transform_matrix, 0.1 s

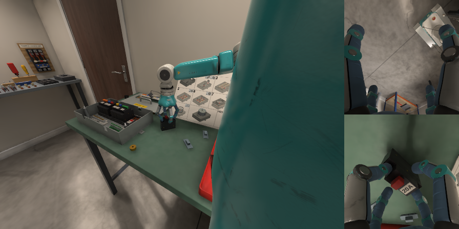R 386 -492 65, 0 0 -100, -63 -78 -1, 46, tips 0 -28 124, 29 0 123, 0 31 123, -30 0 123. L 494 218 447, 0 0 -100, 0 -100 0, 126, tips 0 73 123, 73 0 123, 0 -73 123, -73 0 123. Base. Head -60 30. Camera 121 -78 368, 43 -75 -50, -87 -50 0
right matrix: 0.781 -0.625 0.004 0.386 -0.625 -0.781 0.004 -0.492 0.001 -0.006 -1.000 0.065; gripper: 0.046; thumb: 0.000 -0.028 0.124; index: 0.029 0.000 0.123; middle: 0.000 0.031 0.123; ring: -0.030 0.000 0.123
left matrix: 1.000 0.000 -0.002 0.494 0.000 -1.000 0.000 0.218 -0.002 0.000 -1.000 0.447; gripper: 0.126; thumb: 0.000 0.073 0.123; index: 0.073 0.000 0.123; middle: 0.000 -0.073 0.123; ring: -0.073 0.000 0.123
base: 0.000 0.000 0.000
head: -1.047 0.523

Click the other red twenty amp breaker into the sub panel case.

right gripper: 0.042; thumb: 0.000 -0.027 0.123; index: 0.024 0.000 0.123; middle: 0.000 0.032 0.123; ring: -0.025 0.000 0.123
left matrix: 1.000 0.000 -0.001 0.494 0.000 -1.000 0.000 0.218 -0.001 0.000 -1.000 0.447
head: -1.046 0.523
